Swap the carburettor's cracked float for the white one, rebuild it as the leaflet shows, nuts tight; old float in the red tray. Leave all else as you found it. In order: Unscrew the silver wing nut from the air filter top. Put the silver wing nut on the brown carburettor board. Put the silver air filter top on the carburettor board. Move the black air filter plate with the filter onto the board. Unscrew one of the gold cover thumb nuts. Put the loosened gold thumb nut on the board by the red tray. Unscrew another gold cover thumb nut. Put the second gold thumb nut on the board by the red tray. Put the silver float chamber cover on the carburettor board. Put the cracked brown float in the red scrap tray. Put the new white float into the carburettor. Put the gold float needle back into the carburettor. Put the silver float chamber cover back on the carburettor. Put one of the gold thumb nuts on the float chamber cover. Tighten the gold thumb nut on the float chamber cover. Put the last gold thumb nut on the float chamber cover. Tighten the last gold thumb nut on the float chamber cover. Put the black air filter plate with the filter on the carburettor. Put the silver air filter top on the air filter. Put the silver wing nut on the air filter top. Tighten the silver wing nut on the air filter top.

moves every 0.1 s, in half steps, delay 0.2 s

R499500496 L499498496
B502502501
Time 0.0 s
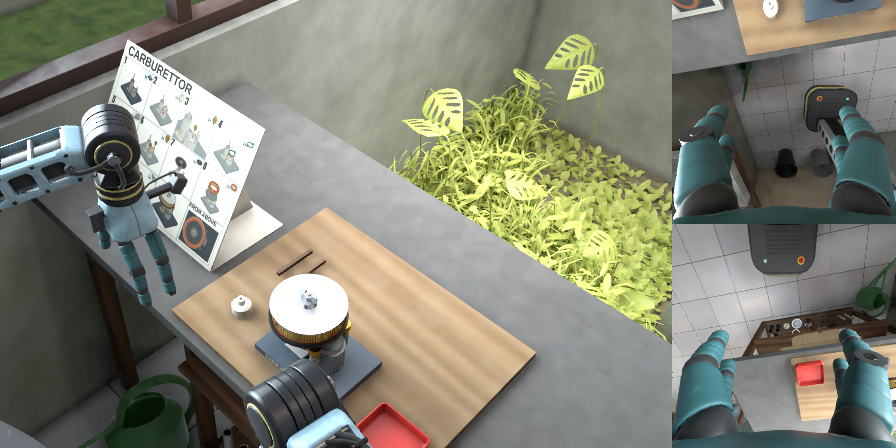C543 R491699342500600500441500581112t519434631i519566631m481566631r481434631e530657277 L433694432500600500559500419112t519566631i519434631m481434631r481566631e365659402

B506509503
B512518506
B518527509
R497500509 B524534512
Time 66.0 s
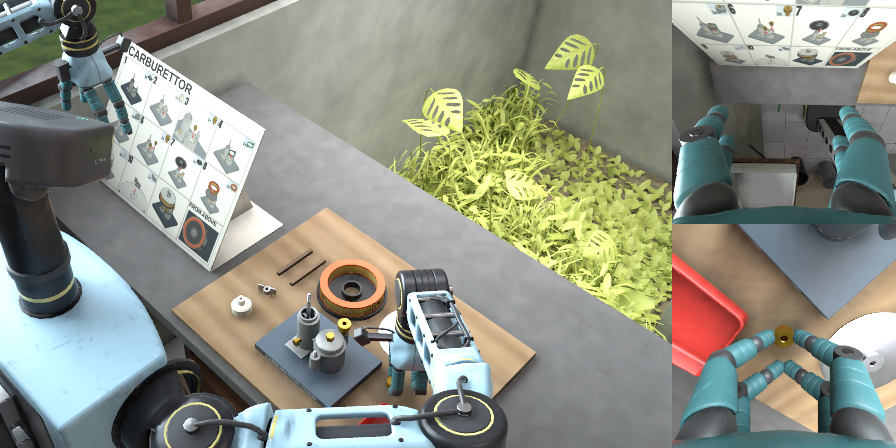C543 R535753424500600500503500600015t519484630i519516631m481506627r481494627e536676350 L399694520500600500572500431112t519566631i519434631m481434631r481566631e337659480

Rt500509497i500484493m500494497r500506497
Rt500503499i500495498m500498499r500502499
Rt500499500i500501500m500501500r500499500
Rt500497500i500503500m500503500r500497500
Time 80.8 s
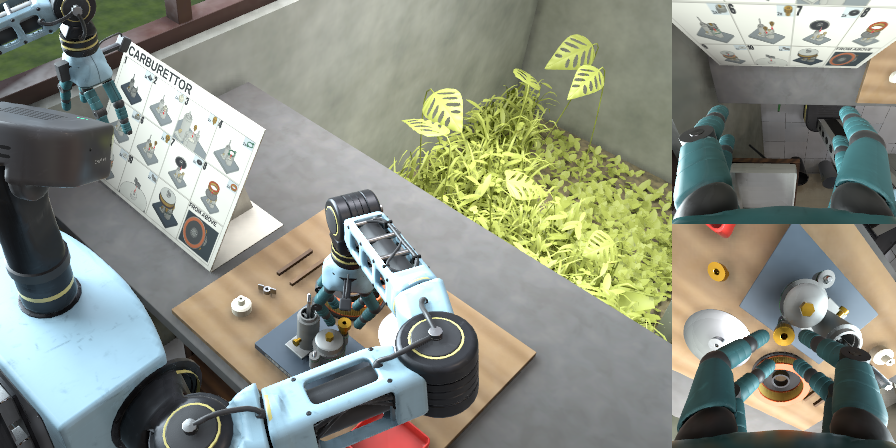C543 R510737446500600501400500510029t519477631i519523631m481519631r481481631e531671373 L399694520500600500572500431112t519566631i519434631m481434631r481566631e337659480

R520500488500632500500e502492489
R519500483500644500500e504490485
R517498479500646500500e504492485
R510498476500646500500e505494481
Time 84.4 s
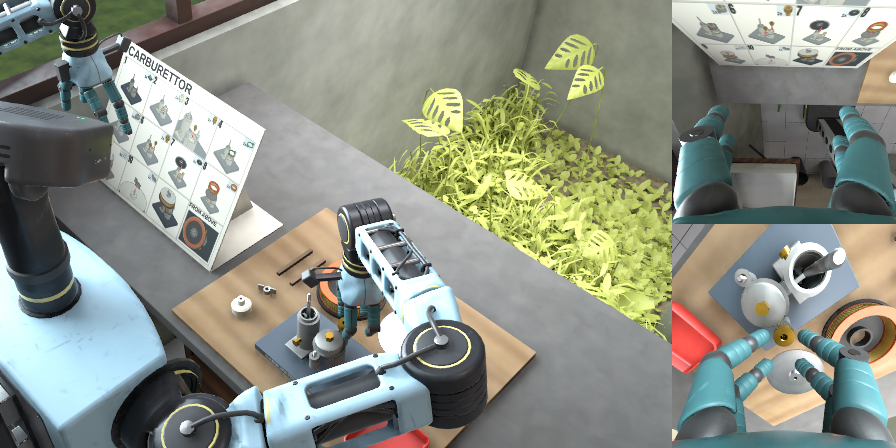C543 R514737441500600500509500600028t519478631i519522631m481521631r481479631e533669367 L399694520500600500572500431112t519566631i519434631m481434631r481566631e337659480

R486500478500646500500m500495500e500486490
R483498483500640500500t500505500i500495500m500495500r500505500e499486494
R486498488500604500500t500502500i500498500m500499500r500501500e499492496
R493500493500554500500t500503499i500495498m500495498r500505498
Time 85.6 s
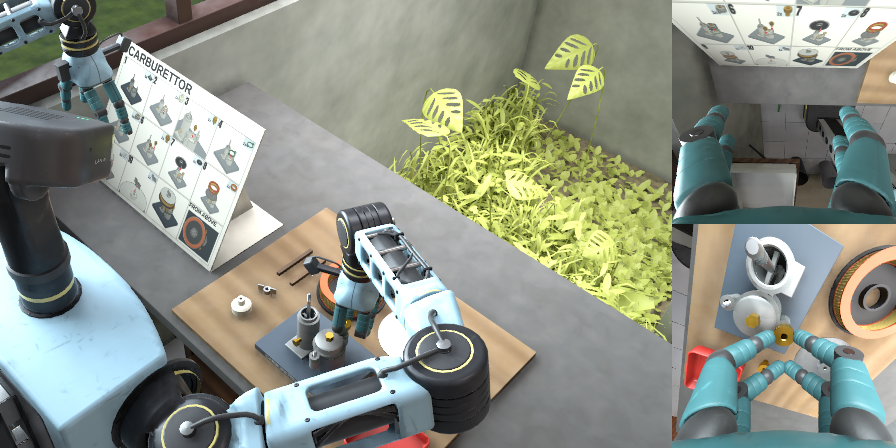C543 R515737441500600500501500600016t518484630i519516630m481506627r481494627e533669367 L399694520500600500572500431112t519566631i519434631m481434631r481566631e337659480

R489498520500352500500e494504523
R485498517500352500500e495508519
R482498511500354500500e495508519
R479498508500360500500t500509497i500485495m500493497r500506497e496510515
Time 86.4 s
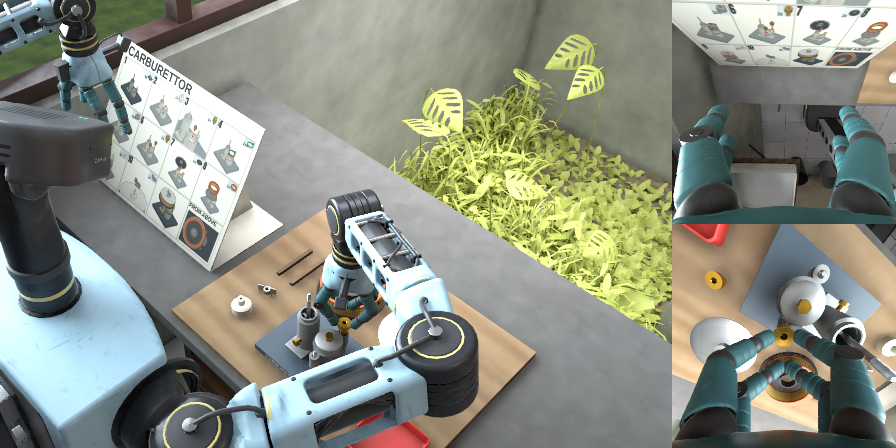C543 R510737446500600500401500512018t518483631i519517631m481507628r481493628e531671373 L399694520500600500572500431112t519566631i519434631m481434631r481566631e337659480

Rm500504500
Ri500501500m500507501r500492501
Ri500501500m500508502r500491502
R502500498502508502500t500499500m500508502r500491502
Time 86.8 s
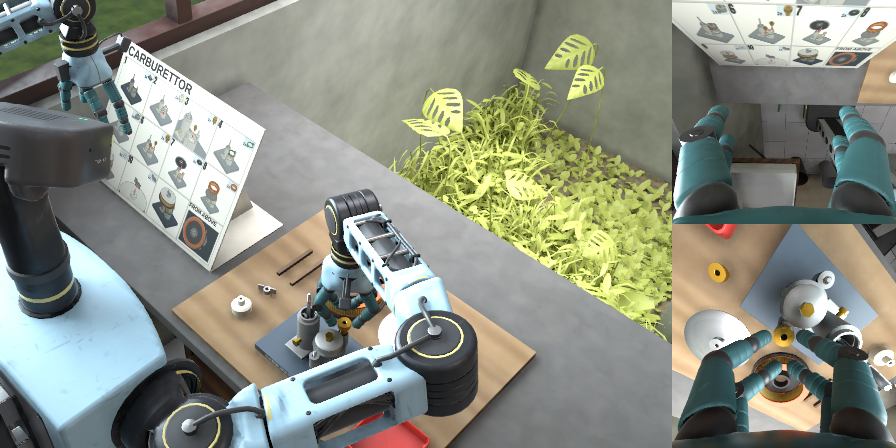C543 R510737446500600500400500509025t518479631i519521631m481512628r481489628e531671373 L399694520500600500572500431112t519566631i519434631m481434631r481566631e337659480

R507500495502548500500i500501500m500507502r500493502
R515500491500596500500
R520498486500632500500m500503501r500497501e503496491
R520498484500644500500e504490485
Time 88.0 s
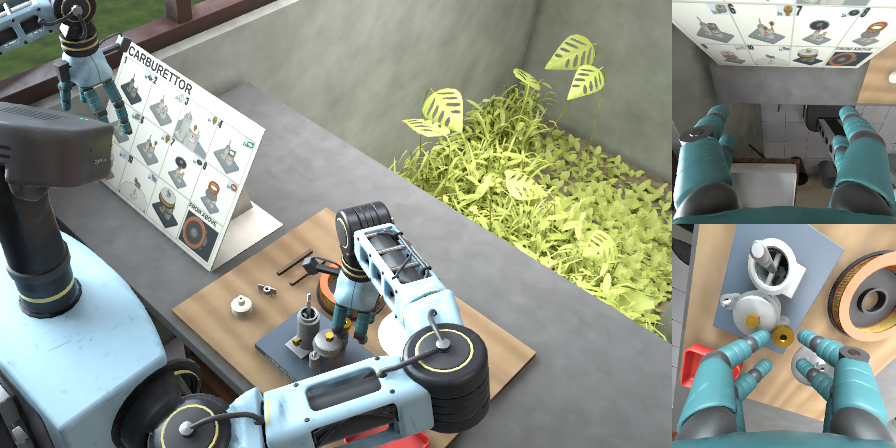C543 R514737439500600500551500586026t518479631i519521631m481521631r481479631e533668366 L399694520500600500572500431112t519566631i519434631m481434631r481566631e337659480

R486500488500604500500t500504500i500496500m500496500r500504500e500496498
R493498493500554500500t500499500i500499500m500500501r500499500e500494498
R504498499500476500500t500504499i500492497m500494498r500506498
R513498506500412500500t500509497i500485494m500487495r500513495
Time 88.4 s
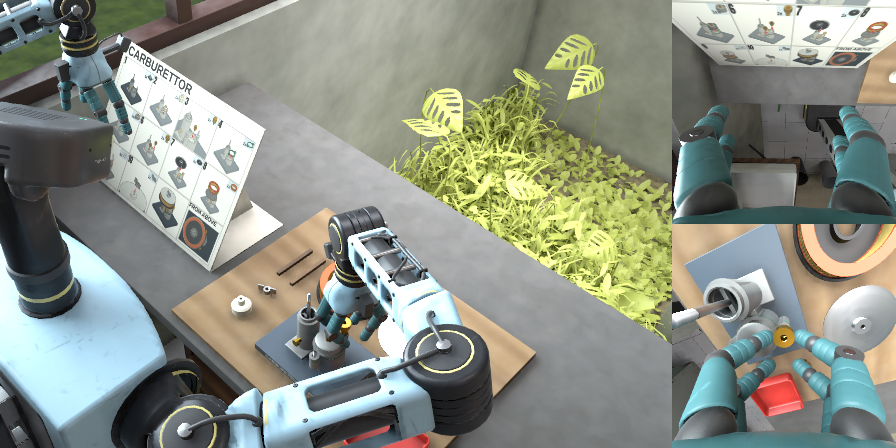C543 R511737437500600500593500537019t518482631i519518631m481517631r481483631e533666365 L399694520500600500572500431112t519566631i519434631m481434631r481566631e337659480

R516500511500370500500t500512495i500481492m500483492r500518493
R515498516500356500500m500487494r500513494e498510514
R509498519500352500500t500513495i500481492m500491496r500509496e497506517
R505498519500352500500m500492497r500507497e497506517
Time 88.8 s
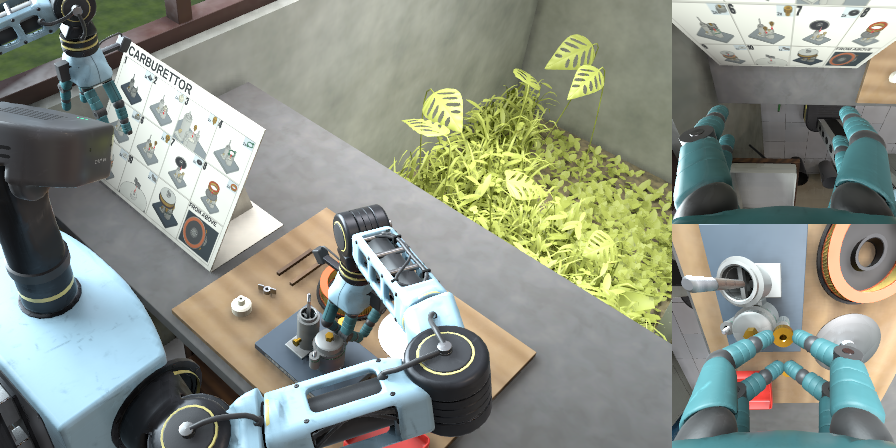C543 R514737439500600500553500585016t518484630i519516630m481506627r481494627e533668366 L399694520500600500572500431112t519566631i519434631m481434631r481566631e337659480

R499498520500352500500e495508521
R495498521500354500500t500512496e495508521
R491498520500354500500e495510521
R487498516502352500500e495506519
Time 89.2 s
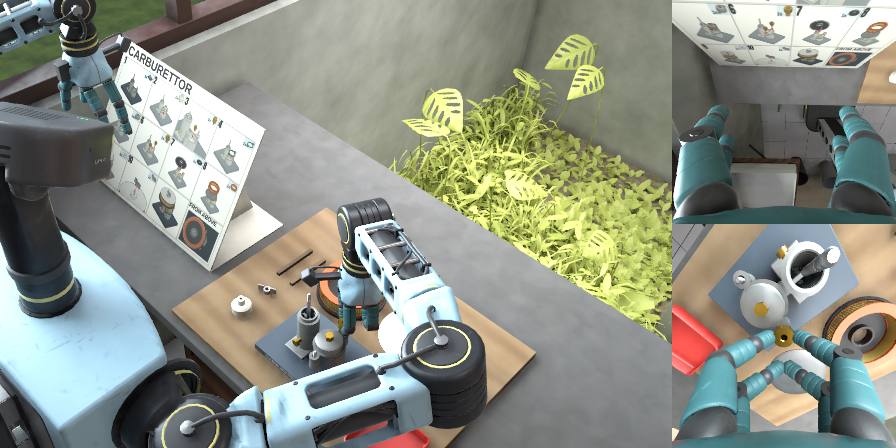C543 R514737443500600500458500591016t519484630i519516631m481506627r481494627e532669369 L399694520500600500572500431112t519566631i519434631m481434631r481566631e337659480

R482498511500352500500
R479498508500360500500t500509497i500485495m500494498r500506498
R484498503500396500500t500503499i500495498m500498499r500502499
R492498499500448500500t500499500i500501500m500501500r500499500
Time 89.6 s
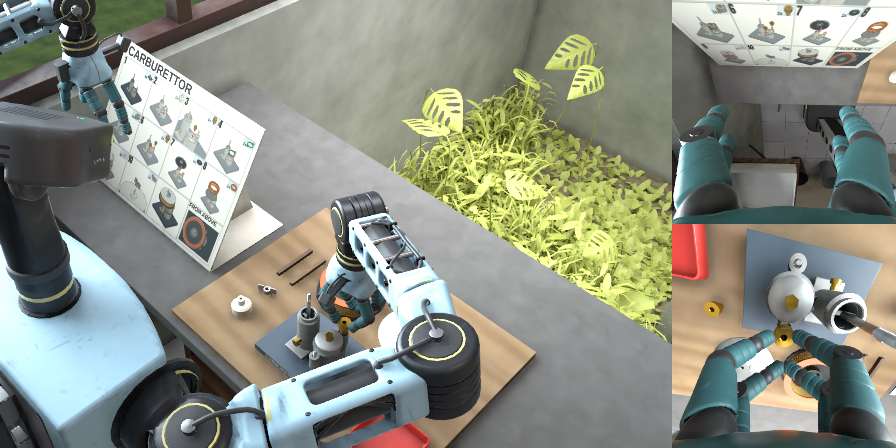C543 R511737446500600500404500527016t519484630i519516631m481506627r481493627e531671372 L399694520500600500572500431112t519566631i519434631m481434631r481566631e337659480

R503498495500524500500t500497500i500503500m500503500r500497500e500498500
R513500494500588500500t500496500i500504500m500504500r500496500
R520500488500630500500e502490489
R519500483502644500500m500506501r500494501e504492485
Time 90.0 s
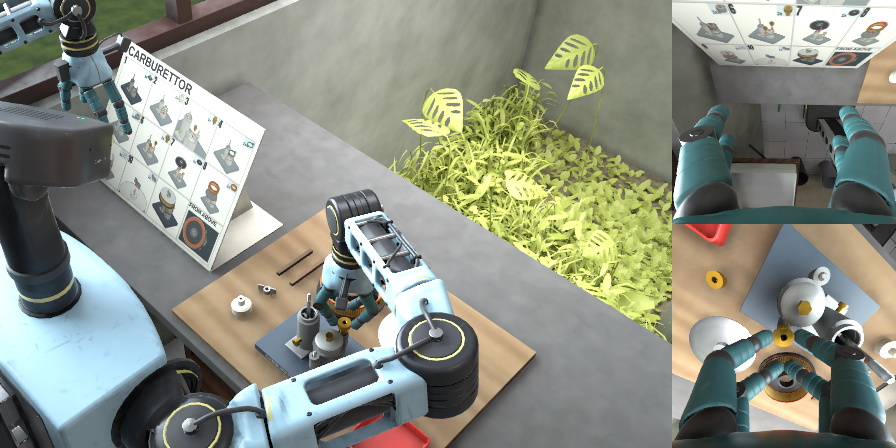C543 R512736446500600500409500542023t519480630i519520631m481509627r481490627e531671372 L399694520500600500572500431112t519566631i519434631m481434631r481566631e337659480

R517498479502646500500m500509502r500492502e505488479
R510498476500646500500i500501500m500509503r500492503e505490479
R506500475500648502500t500499501m500508503r500493503e505492479
R502500473500648500500r500495502e505494479
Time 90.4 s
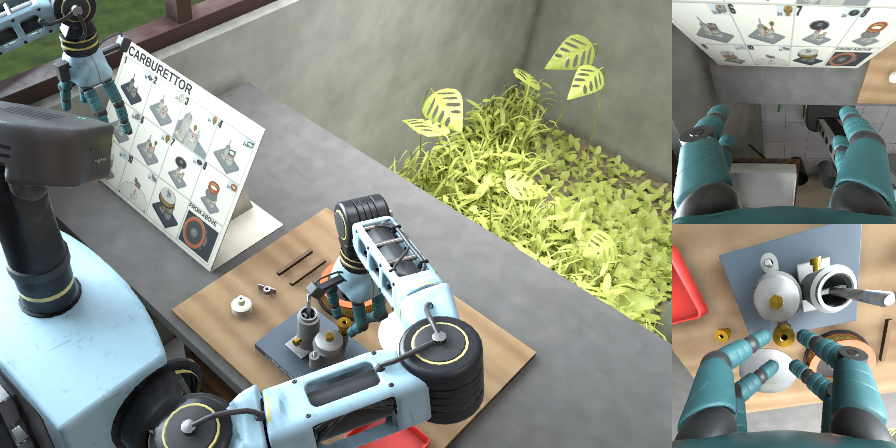C543 R514737442500600500475500597026t519479630i519521631m481517630r481483630e532669369 L399694520500600500572500431112t519566631i519434631m481434631r481566631e337659480

R496500474500648500500m500503501e503492483
R492500475500646500500t500505500i500495500m500496500r500504500e502494488
R486498478500646500500t500506500m500495500e500490490
R483498483500640500500t500506500i500495500m500495500e499490494
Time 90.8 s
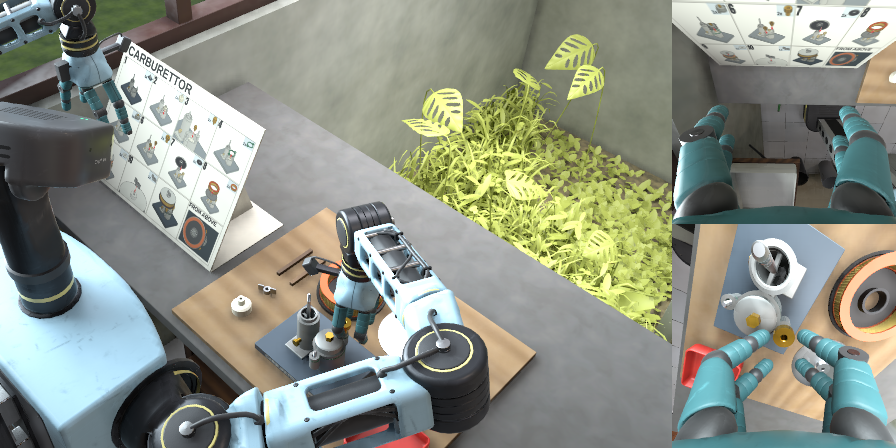C543 R513737439500600500560500580022t519481631i519520631m481519631r481481631e533668366 L399694520500600500572500431112t519566631i519434631m481434631r481566631e337659480

R486498488500604500500t500502500m500498500r500501500
R493500493500554500500t500506497i500491497m500492497r500507497
R504500501500476500500t500510495i500484493m500486494r500514494
R513500506500412502500t500513494i500481491m500483492r500517492
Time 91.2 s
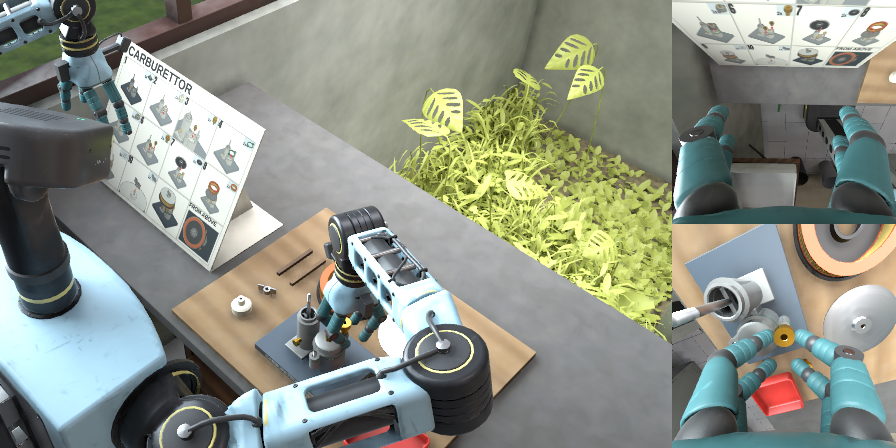C543 R511737437500600500593500537018t519483631i519517631m481515631r481485630e533666365 L399694520500600500572500431112t519566631i519434631m481434631r481566631e337659480

R516498511500370502500t500512495i500482492m500488494r500512495e501510506
R515498516500356500500t500513496i500481493r500508497e498508514
R509498519502352500500m500492497e497504517
R506498521502352500500e497510519
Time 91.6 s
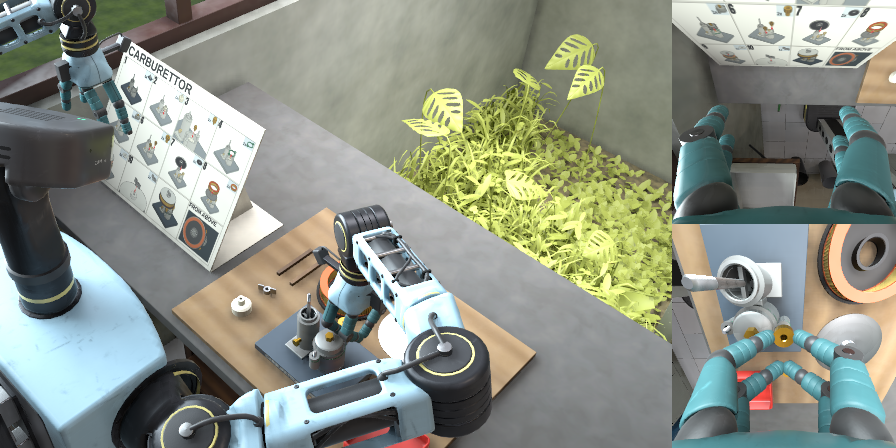C543 R514737439500600500553500585015t519484630i519516630m481506627r481494627e533668366 L399694520500600500572500431112t519566631i519434631m481434631r481566631e337659480

R500498522502352500500e495508521
R495498521500354500500e495508521
R489498520500354500500e494510525
R487498516500354500500t500511496i500482492m500493497r500507497e495506519
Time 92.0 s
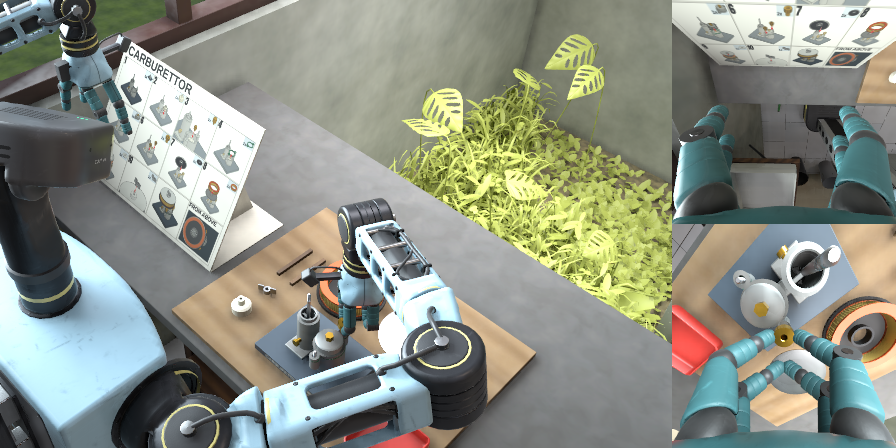C543 R514737443500600500468500595015t519484631i519516631m481506627r481494627e532669369 L399694520500600500572500431112t519566631i519434631m481434631r481566631e337659480

R482500511502352500500i500483492m500494497r500506497
R479498508502360500500t500510496i500483493m500495498r500505498
R484496503500396500500i500484493
R492494499500440500500m500495497
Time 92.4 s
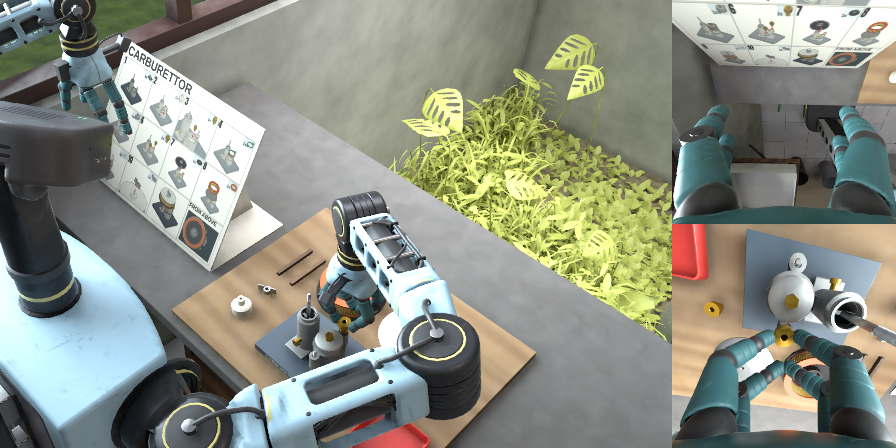C543 R511736446500600500404499527016t519484631i519516631m481506628r481493627e531671372 L399694520500600500572500431112t519566631i519434631m481434631r481566631e337659480

R496494499500474500500
Rt500511496i500482493m500493497r500507497
Rt500512495i500481491m500493496r500508496
Ri500480491m500492496
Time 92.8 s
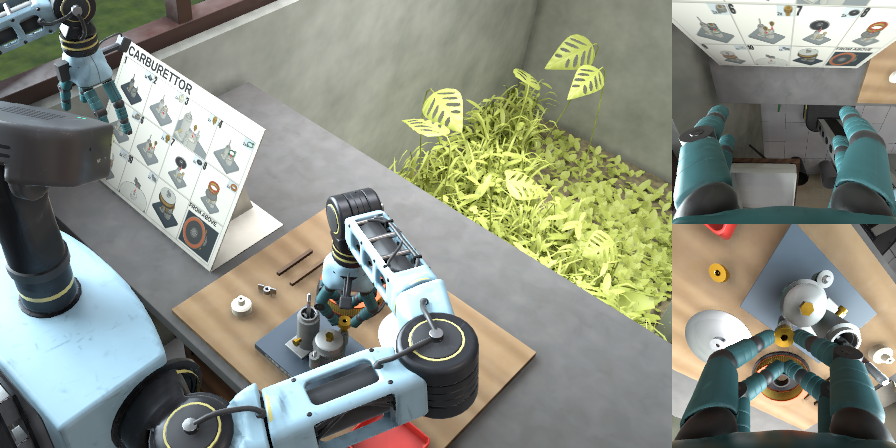C543 R510736446499600500400499509016t519484631i519516631m481506627r481494627e531671373 L399694520500600500572500431112t519566631i519434631m481434631r481566631e337659480

Rr500508496
R501498496
R501486496
R503474493500504500500
R519472483500518500500e503484483
R541480467500536500500e510488462
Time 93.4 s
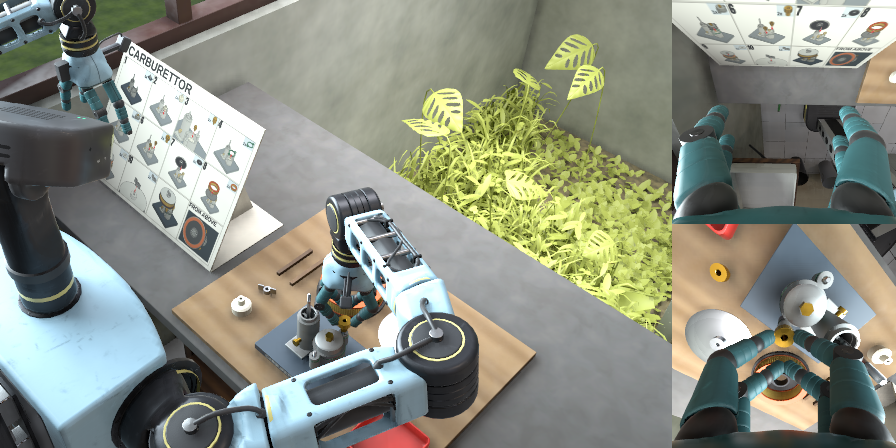C543 R510735446500600500400500509015t519485631i519516631m481506627r481494627e531670372 L399694520500600500572500431112t519566631i519434631m481434631r481566631e337659480

R574502445500560500500e516498438
R595524425500580500500e519510420
R607544415500592500500e517522410
R607558411500594500500e512524413
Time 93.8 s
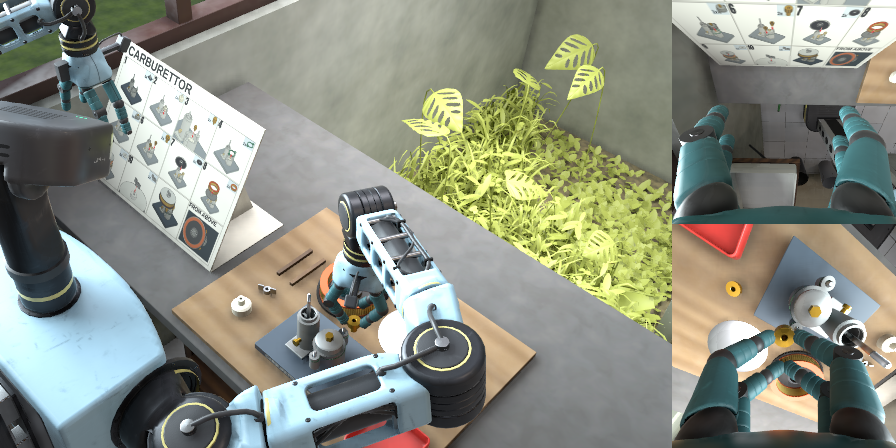C543 R518733440499600500406499533015t519485631i519516631m481506627r481494627e534670363 L398694520500600500572500431112t519566631i519434631m481434631r481566631e337659480

R599568414500588500500
R586572423498578498500
R565566440498560498500
R542556458498540498500
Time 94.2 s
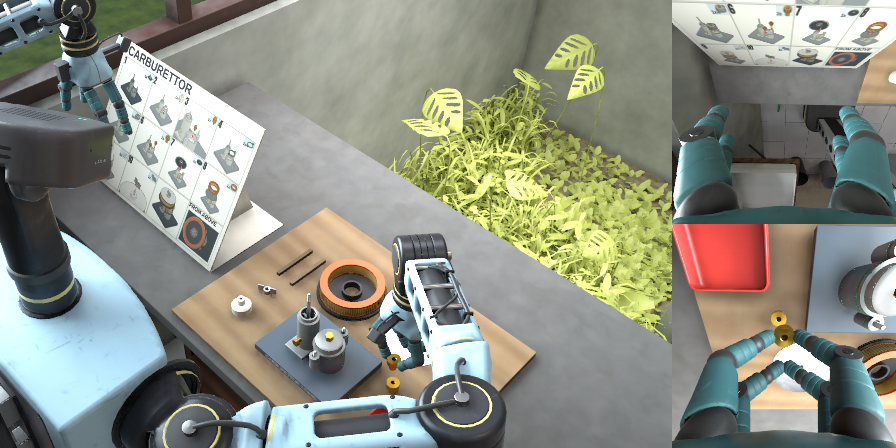C543 R537743425499600501437499577015t519485631i519516631m481506627r481494627e535674348 L399694520500600500572500431112t519566631i519434631m481434631r481566631e337659480

R521538478500520498500
R509524490
hold
R500504498
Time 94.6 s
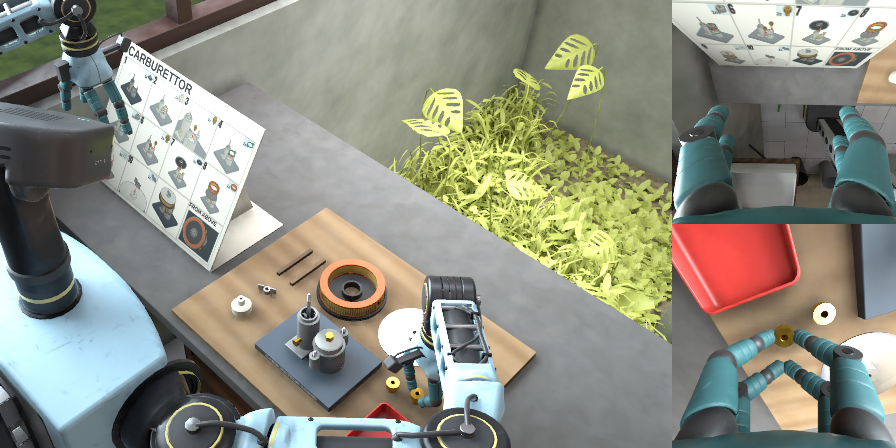C543 R544753419500600500457500590015t519485631i519516631m481506627r481494627e535678345 L399694520500600500572500431112t519566631i519434631m481434631r481566631e337659480

hold
hold
hold
Rt500506498i500490496m500496498r500504498
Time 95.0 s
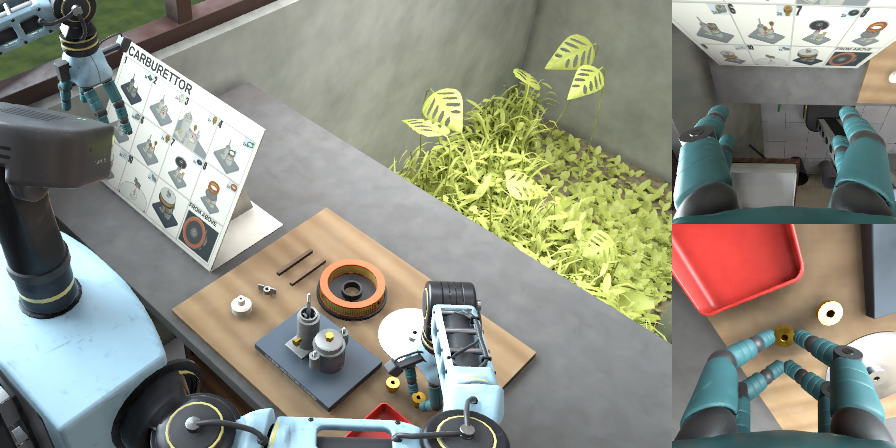C543 R544753419500600500457500590015t519485630i519516631m481506627r481494627e535678345 L399694520500600500572500431112t519566631i519434631m481434631r481566631e337659480

Rt500500501i500499500m500499500r500499500
Rt500498500i500502500m500502500r500498500
Rt500496500i500504500m500504500r500496500
Rt500495499i500506500m500510501r500492501
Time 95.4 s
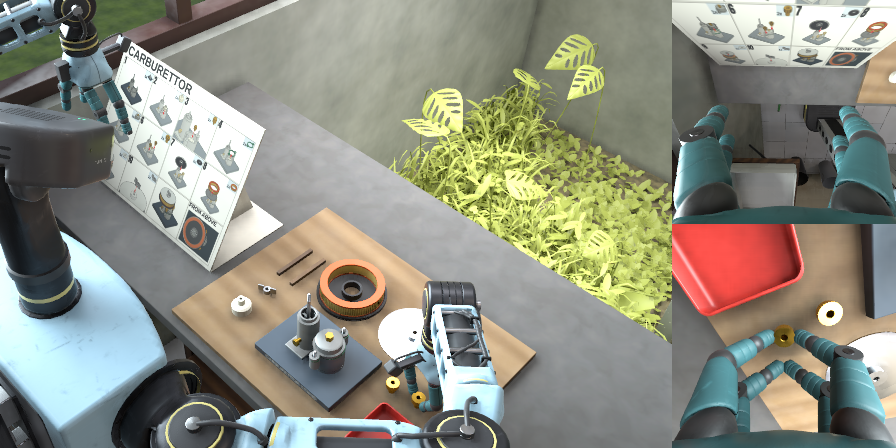C543 R544753419500600500457500590019t519483631i519518631m481507628r481492628e535678345 L399694520500600500572500431112t519566631i519434631m481434631r481566631e337659480

Rt500495500m500511503r500490503
Rt500498500i500502500m500510503r500490503
Rm500507502r500493502
R500490498m500505501r500495501
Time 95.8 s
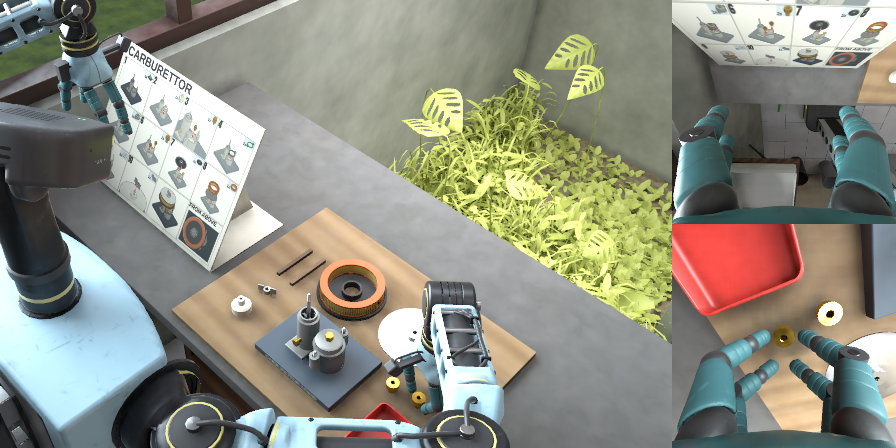C543 R544753419500600500457500590029t519478631i519523631m481517630r481483630e535678345 L399694520500600500572500431112t519566631i519434631m481434631r481566631e337659480

R500474498
R486458502500512500500t500493501i500506500m500509501r500491501
R466446512500530500500t500493500m500508500
R437440523500554500500e499472518
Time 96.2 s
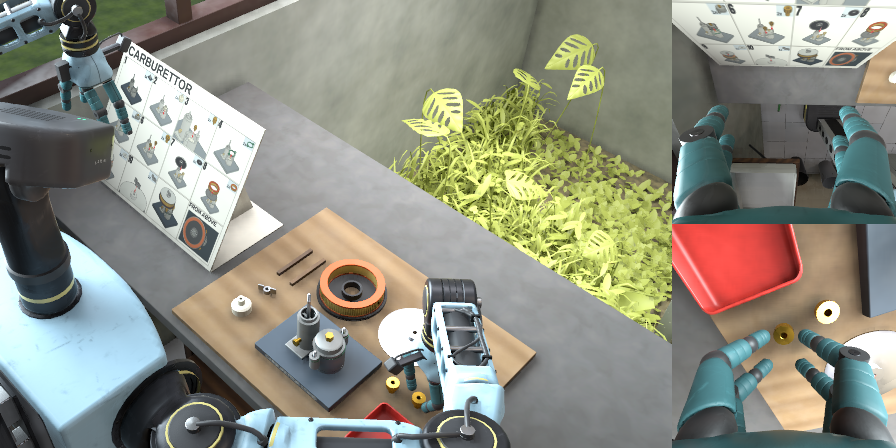C543 R543749419500600500460500592034t519475631i519525631m481524631r481476631e535677345 L399694520500600500572500431112t519566631i519434631m481434631r481566631e337659480

R411442535500576500500m500503500r500497500
R392446543500594502500
R382452546500602502500
R380458547500606502500e495472564
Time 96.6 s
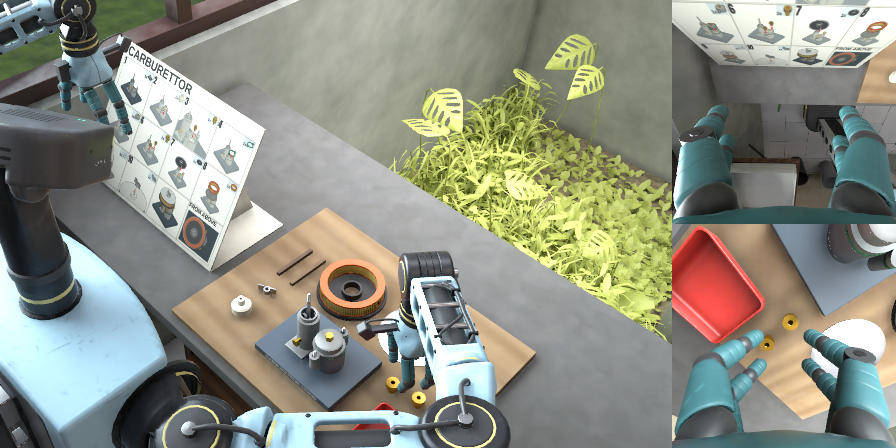C543 R530740424500600500497500600041t519471631i519528631m481529631r481471631e535672349 L399694520500600500572500431112t519566631i519434631m481434631r481566631e337659480

R380464547500604502500e490470573
R395474540500592502500
R418484530502570502500
R448494519502544502500
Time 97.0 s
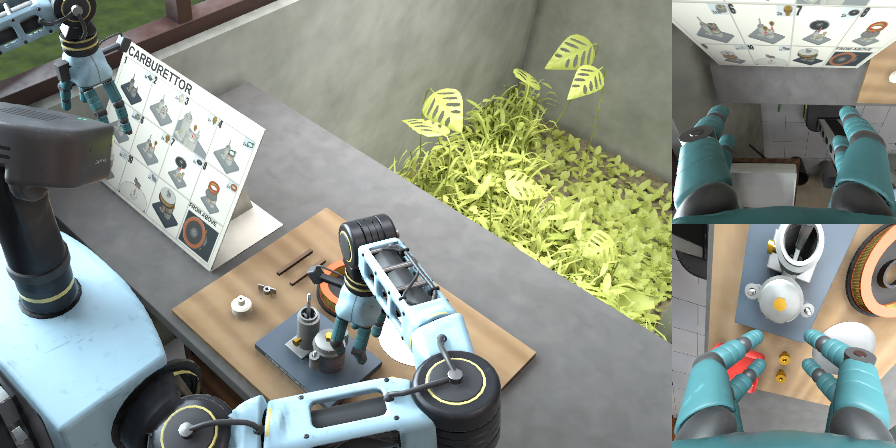C543 R508733433500600500560500580041t519471631i519529631m481529631r481471631e534667361 L399694520500600500572500431112t519566631i519434631m481434631r481566631e337659480

R475498508502522502500
hold
hold
R499500496500500500500
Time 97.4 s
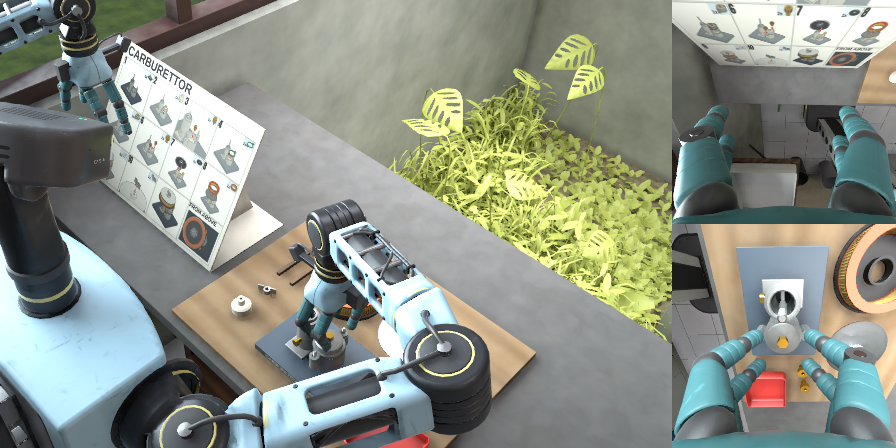C543 R504733435500600500571500570041t519471631i519529631m481529631r481471631e533666365 L399694520500600500572500431112t519566631i519434631m481434631r481566631e337659480

hold
hold
R500508498
R497518496500498500500
R497528496
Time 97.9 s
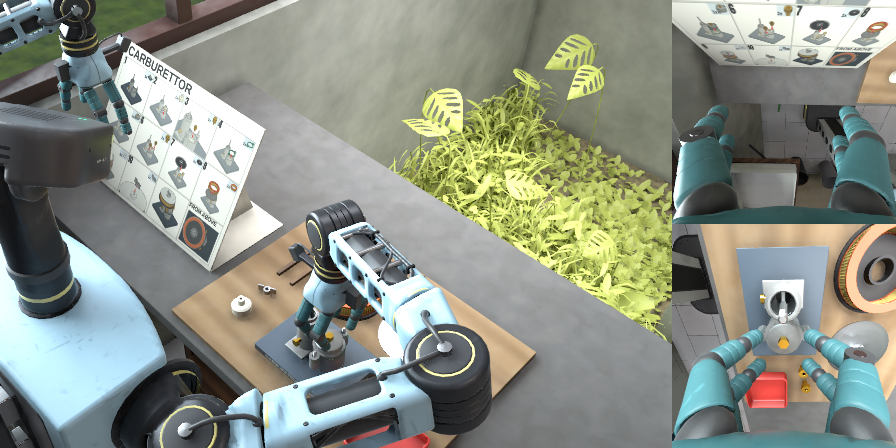C543 R504733435500600500571500570041t519471631i519529631m481529631r481471631e533667365 L399694520500600500572500431112t519566631i519434631m481434631r481566631e337659480

R499532496
R500530498
R500524498
R500516498
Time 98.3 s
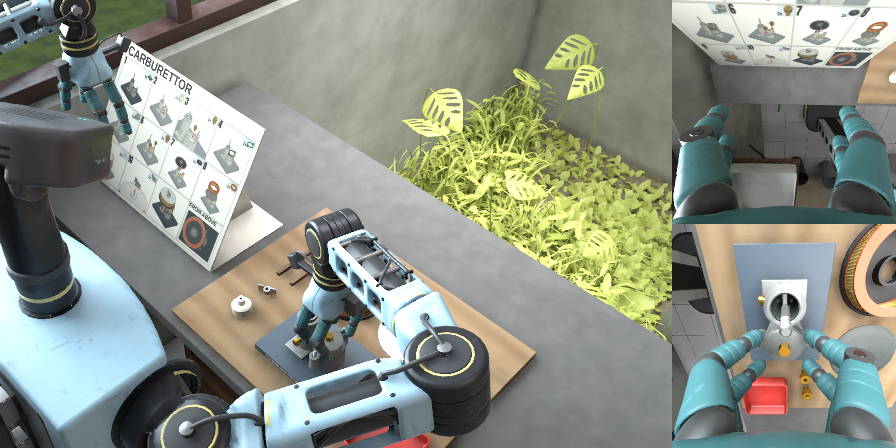C543 R503738435500600500570500571041t519471631i519529631m481529631r481471631e533669366 L399694520500600500572500431112t519566631i519434631m481434631r481566631e337659480

hold
hold
Rt500505500i500495500m500494500r500505500
Rt500510500m500490500
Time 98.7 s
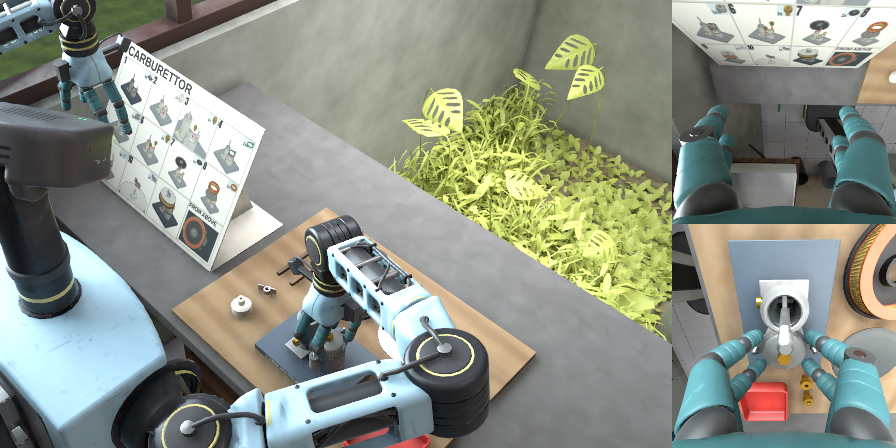C543 R503740435500600500570500571041t519471631i519529631m481529631r481471631e533670366 L399694520500600500572500431112t519566631i519434631m481434631r481566631e337659480

Rt500507500i500494500m500495500r500506500
Rt500505500i500494500r500506500
Rt500499500i500494500m500500499r500506500
Rt500503500i500496499m500494499r500504499
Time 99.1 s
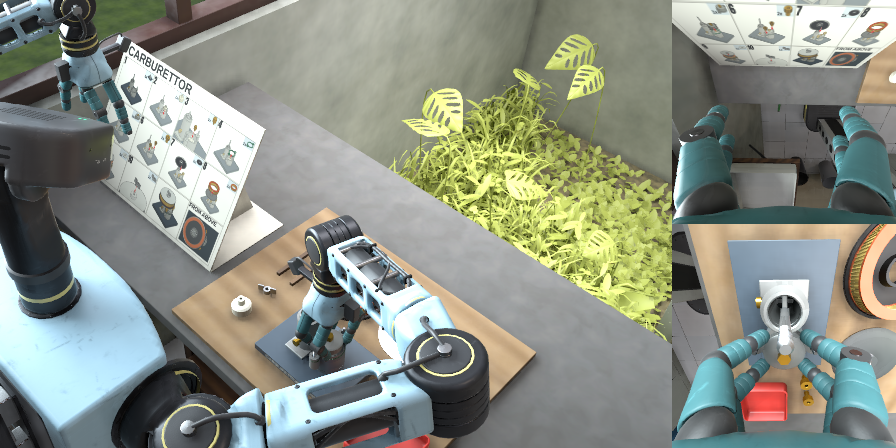C543 R503740435500600500570500571029t519478631i519523632m481524632r481477632e533670366 L399694520500600500572500431112t519566631i519434631m481434631r481566631e337659480

Rt500507498i500490497m500487497r500509497
Rt500512496i500484494m500481494r500515494
Ri500483494r500516494
Rt500509497i500487495m500486495r500513495
Rr500512496
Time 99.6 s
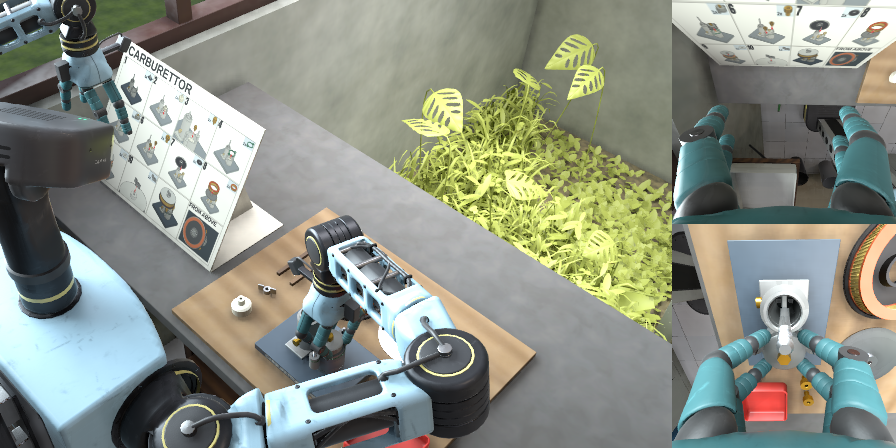C543 R503740435500600500570500571026t519480631i519522631m481522631r481479631e533670366 L399694520500600500572500431112t519566631i519434631m481434631r481566631e337659480

Ri500486495m500485495r500513496
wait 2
R500484498
R500470498t499509497i500485495m500484495r500514495
R501452496500498500500
R507448495500492500500e498476490
R533460490500468500500t499510497i500484494m500483494r500515495e502484477
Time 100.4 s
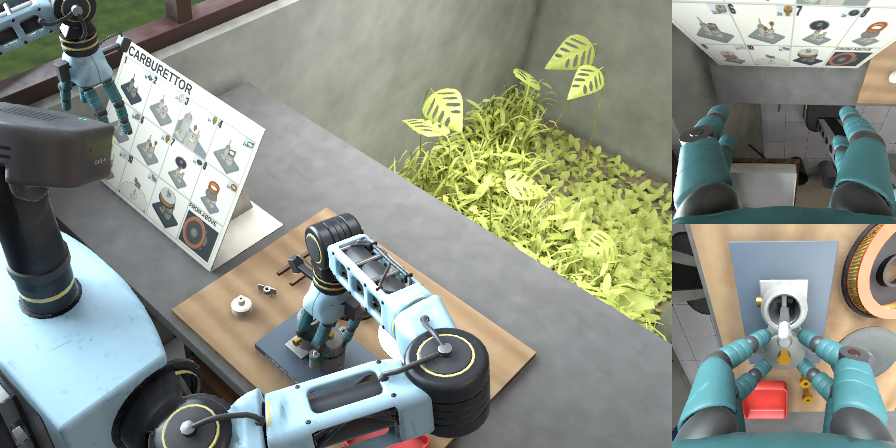C543 R503737435500600500570500571026t519479631i519522631m481522631r481479631e533668365 L399694520500600500572500431112t519566631i519434631m481434631r481566631e337659480

R562480483500438500500e506496464
R595504476500406500500
R615522472500384500500
R625536469500374500500
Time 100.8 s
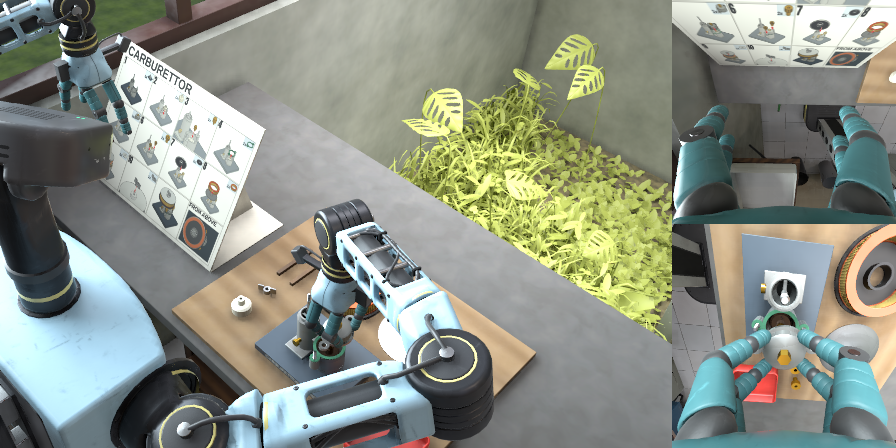C543 R510731434500600500552500586026t519479631i519522631m481522631r481479631e534667360 L398694520500600500572500431112t519566631i519434631m481434631r481566631e337659480

R627544468500370498500e506528464
R625552469500372498500e504526477
R623558471500374498500e503528483
R615564472500382498500e503532491
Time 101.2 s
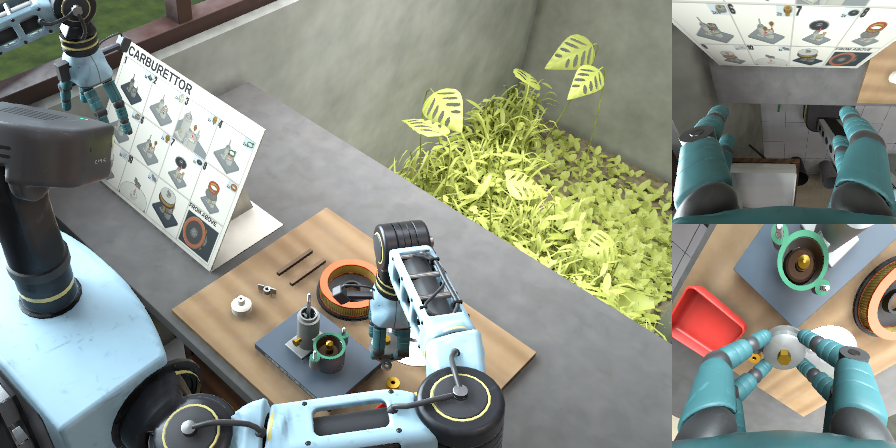C543 R531737429499600500479499598026t519479631i519522631m481522631r481479631e535672352 L399694520500600500572500431112t519566631i519434631m481434631r481566631e337659480

R605566474500392498500e500528502
R580560478502418498500
R554550485502444498500
R527532491501470496500
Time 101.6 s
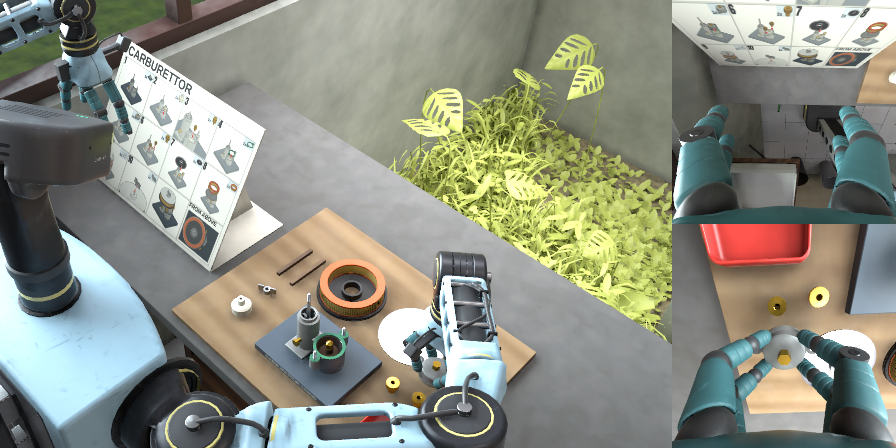C543 R551749425498600500422499562026t519479631i519522631m481522631r481479631e536678352 L399694520500600500572500431112t519566631i519434631m481434631r481566631e337659480

R511522496
R502510500500496498500
hold
hold
